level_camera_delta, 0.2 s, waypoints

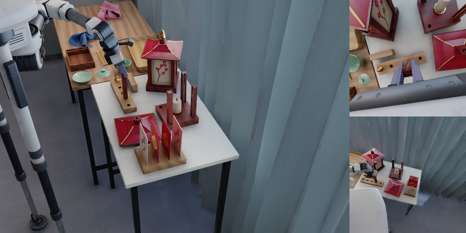R -210 920 1425, 31 94 10, 32 0 -95, 19. Camera 1090, 1 63 77, 100 -1 0

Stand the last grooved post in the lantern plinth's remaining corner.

R507477497500500500481
